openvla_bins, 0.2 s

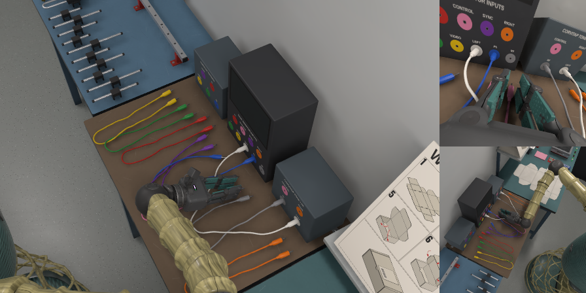R 32 115 1487, 89 -11 44, 35 79 -51, 22. Camera 1333, 0 -55 -83

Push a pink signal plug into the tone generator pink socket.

128 129 129 128 128 128 0
